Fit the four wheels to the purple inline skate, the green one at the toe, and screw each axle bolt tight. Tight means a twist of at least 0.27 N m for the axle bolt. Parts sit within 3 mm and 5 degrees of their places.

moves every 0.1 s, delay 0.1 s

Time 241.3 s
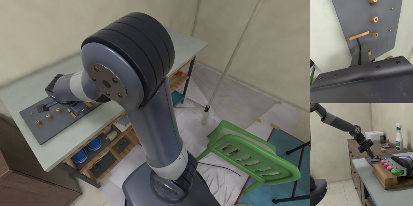C552 R414622343469588536423455545004e498527293

R508487508507487487500
R510490510507487487500
R512492512507488487500
R513494513506488486500
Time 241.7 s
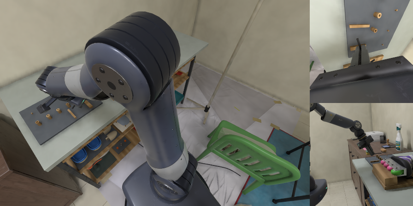C552 R418617346479589540409467524004e500527292

R514494513506488486500
R514495513506488486500
R515495514506488486500
R514495514505488486500
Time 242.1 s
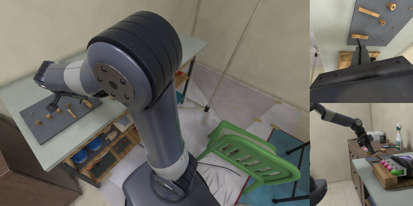C552 R424613351490588546401486504004e500526292

R514495514505488486500
R514495514505488485500
R515495514505489485500
R515495514505489485500
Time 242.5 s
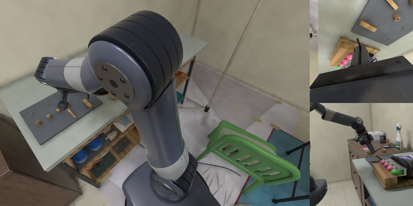C552 R430610357500586552401508486004e500527293

R514495514505489485500
R514495514504489484500
R515495514504490484500
R515495514504490484500
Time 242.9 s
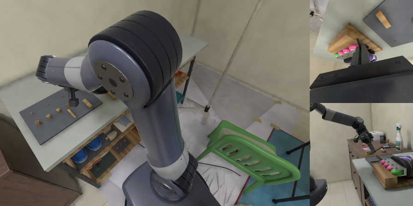C552 R436607362510581558409532472004e500527293

R515495514504490484500
R515495515504491483500
R516495515503491483500
R515496515503491483500
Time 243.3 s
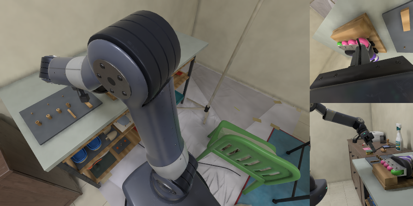C552 R443604367520573565425554462004e499527294

R516496515503492483500
R515495515503492482500
R516495515502492482500
R516496515502493482500
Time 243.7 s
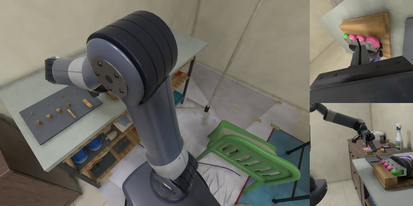C552 R450601373530564571447573457004e498527295

R516498515502494482500
R515501515502494482500
R511507512502495485500
R507511508501496489500
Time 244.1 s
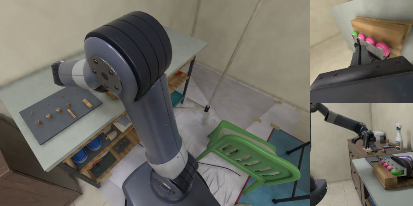C552 R456601378539553575471584455004e496528298

R504509504501498493500
hold
R500502502500500500500
hold
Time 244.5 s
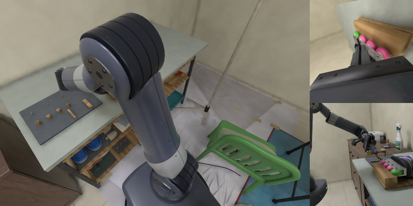C552 R457603379540550577477586456004e494529299

R500503502
R500505502
R500506502
R501507502500499500500
R501507502
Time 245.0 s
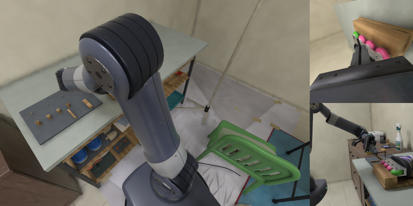C552 R457604379540550577477586455004e494529299

hold
hold
hold
R500504502
R500505502500500501500
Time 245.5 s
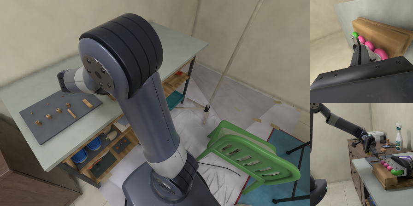C552 R457605379540550577477586455004e494530299

R500505502
R500504502
R501504502
R501504502
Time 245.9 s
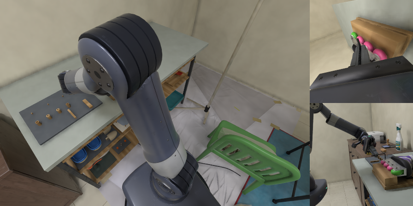C552 R457606379539551577476586456004e493530300

R500504503
R500504503
hold
hold
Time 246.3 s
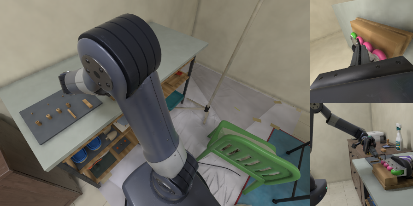C552 R457607379539550577476586456004e493530300

R498503499500506499500
R497503496500512499500
R496503495500515500500
R495503496499514500500
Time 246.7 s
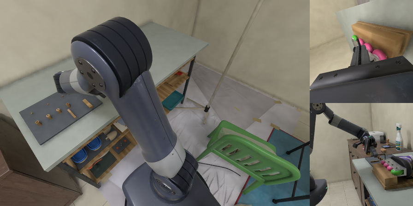C552 R456607377550550571470587460004e488532302

R495503496499514500500
R494503496500514501500
R493503496500515501500
R493503496500515501500
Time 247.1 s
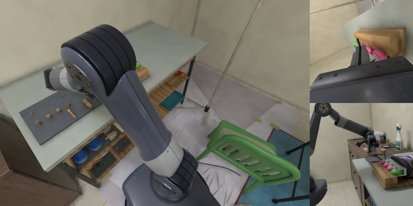C552 R454607374565550558463587467004e481537306

R493503497500512501500
R494503498500509501500
R495503500500506501500
R496503500500504501500
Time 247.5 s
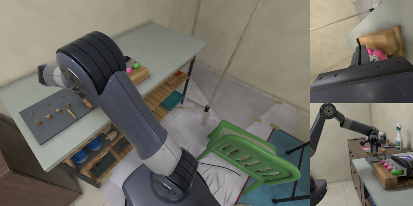C552 R452607373572549548459587473004e476541309

hold
hold
R499503503500498501500
R501502504500496501500
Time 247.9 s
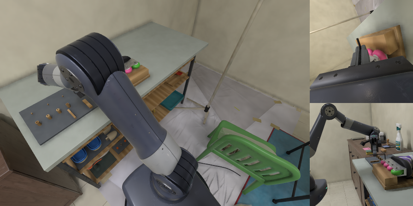C552 R452607373573549548459587473004e476541310

R501502504500495500500
R502502504500496500500
R501501504
R500500503
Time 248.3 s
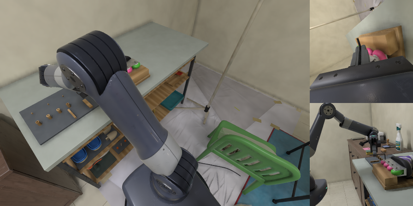C552 R453607374571549551460587471004e478539309

R500497503
R500495503
hold
hold
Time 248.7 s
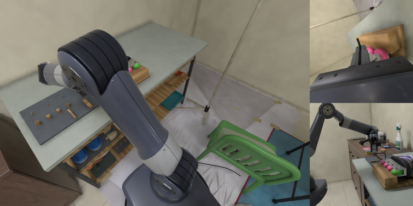C552 R453605374570549551460587471004e478539308

hold
R508498509500495500500
R515495518499490500500
R522496527499486499500
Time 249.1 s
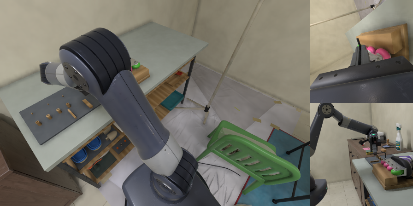C552 R457604377567550556462587468004e482536307

R525501531500483499500
R523503528501484499500
R517502521501487499500
R508502512
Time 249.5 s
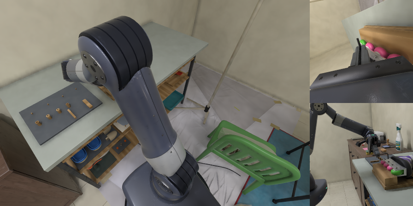C552 R465604388554548569471588461004e491532306

R503502505500498500500
hold
hold
R500505502
R501507502
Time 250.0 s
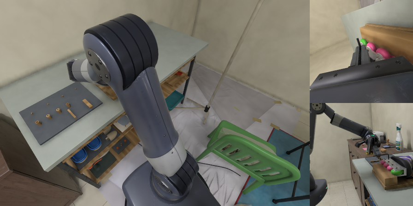C552 R466604389552548570472588461004e492532306

R501508502
R500506501
R500505501
R500504502
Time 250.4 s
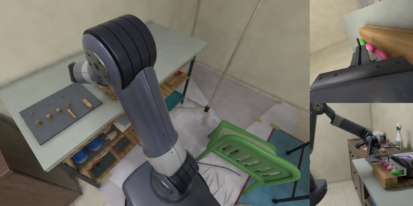C552 R466606388552548570472588461004e491532306

R501504502
R501505502
hold
R500505503
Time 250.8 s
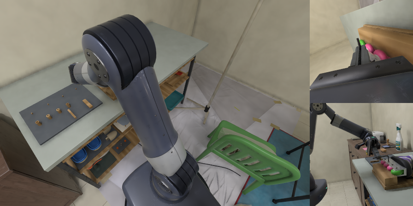C552 R467607388552548571472588461004e491532307

hold
hold
R500501503
R500497503
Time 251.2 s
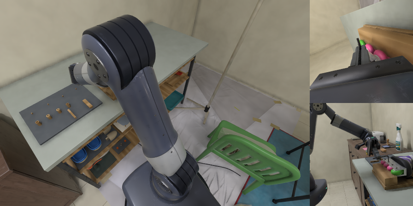C551 R466606389552548570472588461004e491532307

R500494503
R500493502
hold
hold
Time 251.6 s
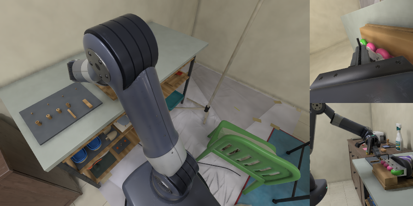C552 R466603389552548570472588461004e492532306

R500502502
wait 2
R501505502500499499500
R501508503
R501508503500500499500
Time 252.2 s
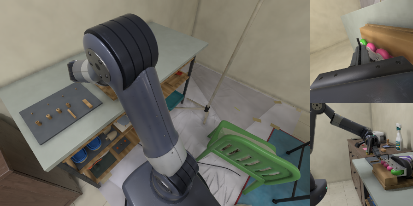C552 R467605389552548571473588461004e492532306

R501506502
R500505502
R500505502
hold
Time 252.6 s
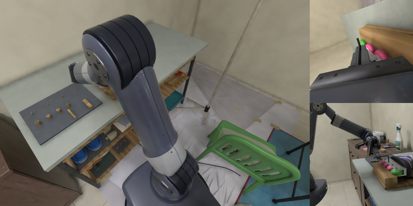C552 R467606389553547571473588461004e491532307

R501505501
R501506501
R500506502
hold
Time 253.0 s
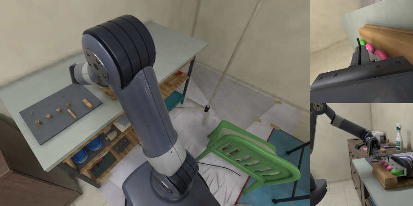C552 R467606389553547571473588462004e491532307

hold
hold
R501501502
R501498502
R501495502
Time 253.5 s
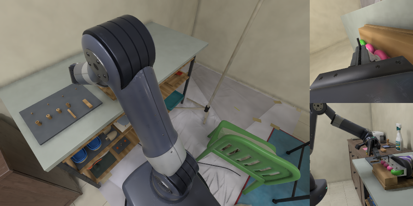C552 R467606389553547571473588461004e491532307

R500493502
hold
R500500502
hold
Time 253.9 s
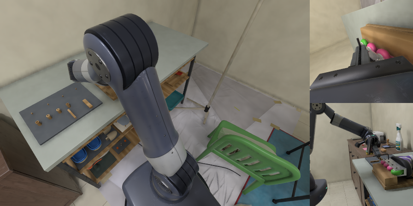C552 R467603389553547570473588461004e492532306

hold
R500505501
R500508501499500500500
R500508501
R500507502
R500505502
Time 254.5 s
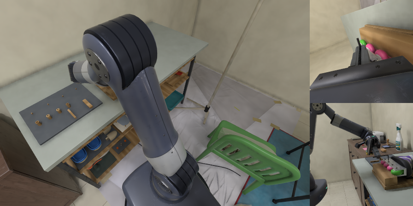C552 R467605388553548570473588460004e492532306

R500504502
R501504501
R501505501
hold
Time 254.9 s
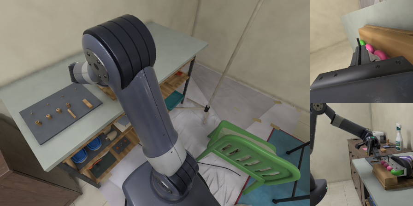C552 R467606388552548570473588460004e491532306

R501505502
hold
hold
R499502499499507500500
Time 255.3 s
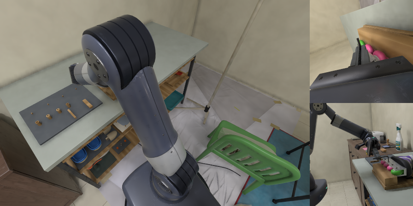C552 R467607388552548570473588460004e491532307

R497502497499513500500
R496503496500515499500
R496503496500514500500
R495503496500514500500
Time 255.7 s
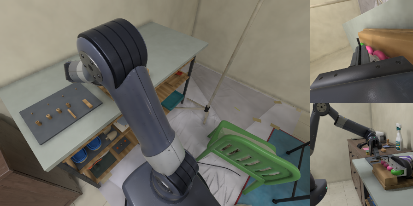C552 R465607386564548560467588465004e485536311

R494503496500515500500
R494503496500515500500
R494503496499514501500
R494503497500512501500
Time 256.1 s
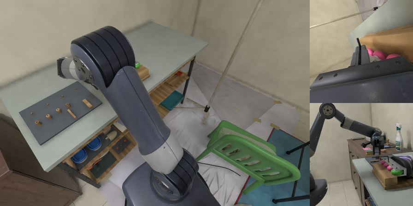C552 R463607384575548545461588473004e479542316

R494503498500510501500
R495502499500507501500
R496502500500504501500
R497502501500502500500
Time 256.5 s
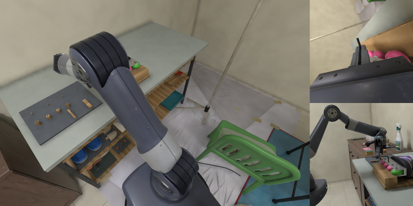C552 R462607383580548535457588478004e476545318

hold
hold
R500502502500498501500
R501502503500496500500
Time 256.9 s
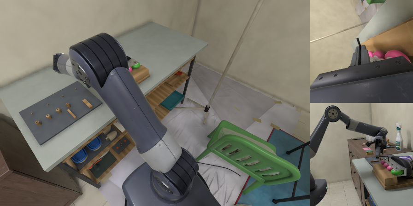C552 R462607383581547535458588478004e476545318

R502502504500495500500
R502501504500496500500
hold
R500499503
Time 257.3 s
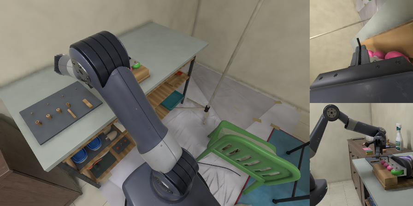C552 R462607383579547539459588476004e477543317

R500497502
R500496502
hold
hold
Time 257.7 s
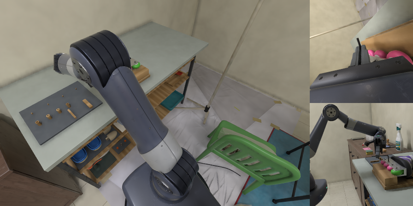C552 R462605384579547539459588476004e478543317

hold
R507497509499496500500
R515494517499492500500
R523496526499487500500
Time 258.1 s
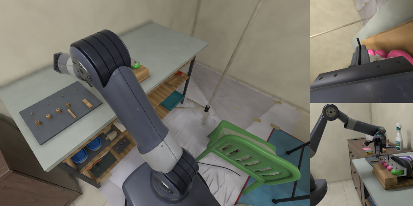C552 R464604386577548542460588474004e481541316

R527501531499484500500
R524502528499485500500
R517503520500488499500
R509503512500493499500
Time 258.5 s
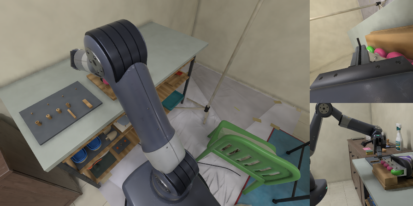C552 R474603397567548556466588466004e490536315

hold
hold
hold
R500505501
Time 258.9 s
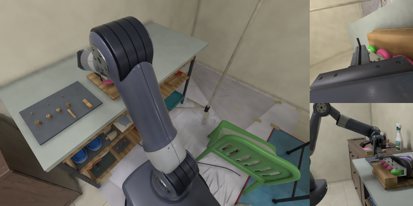C552 R476603398565548559468588464004e490536314

R500508500
R500508500
R500506501
R500505502
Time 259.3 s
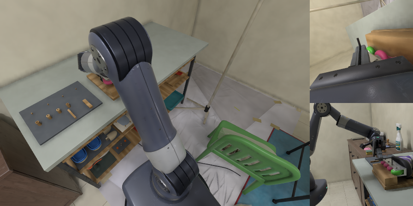C552 R476606398565548559468588464004e490536315

R500504502
R501504501
R501504501
R501504502
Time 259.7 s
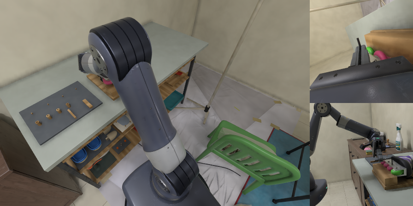C552 R476606398565548559468588465004e490536315

R500504502
R500503502
hold
hold
R498502500500506500500
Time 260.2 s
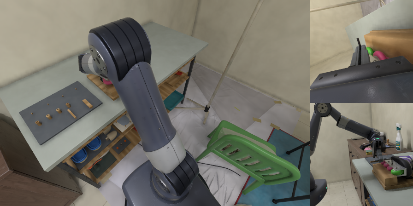C552 R476607398565548559468588465004e489536315

R496502498500512500500
R495502497500514500500
R495503497500514500500
R494503497500514500500
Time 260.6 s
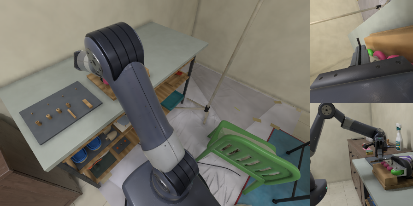C552 R474607396575548546462588471004e484541320

R494503497500514500500
R493502497500514501500
R493502498500513501500
R494502498500512500500
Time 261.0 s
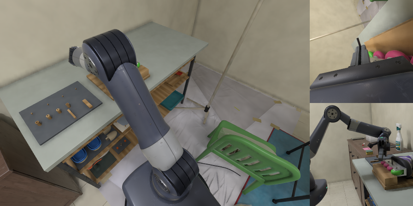C552 R471607394583548529457588479004e479547325

R494503499500510500500
R495502500500507501500
R496502501500504501500
hold
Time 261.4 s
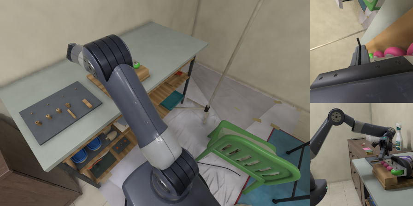C552 R470607393586548520455588484004e477551328

hold
R500502502500498500500
R501502503500496500500
R502502504500495500500
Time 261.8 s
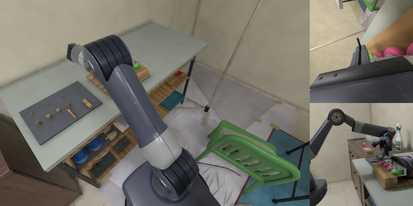C552 R470607393585547522456588483004e477550328

R502501504500496500500
hold
R501499503
R500497503
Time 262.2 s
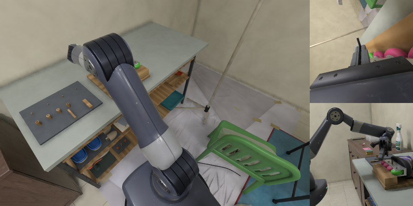C552 R471607393585547525456588481004e478549327

R500495502
hold
hold
hold
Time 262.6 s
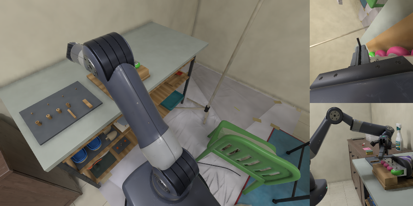C552 R471605394584547525456588481004e479548326

R508498509500496500500
R516495517499491500500
R524497525499486501500
R527500529499483500500
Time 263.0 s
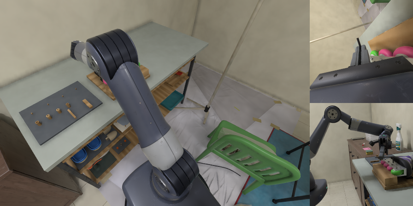C552 R477603399581548535458588476004e484544325

R524502526500484500500
R517503520500488500500
R509503512500493500500
hold
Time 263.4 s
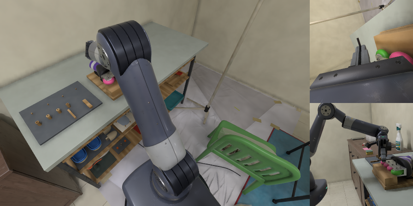C552 R485603408573548548463588469004e490540323

hold
hold
R501505501
R501508501
R500508501
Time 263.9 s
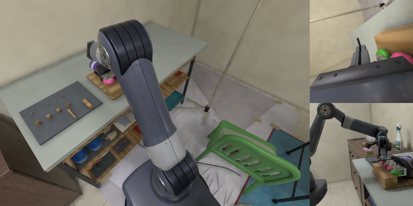C552 R485604407573548549463588469004e490540323

R500506501
R500505501
R500505502
R500504502
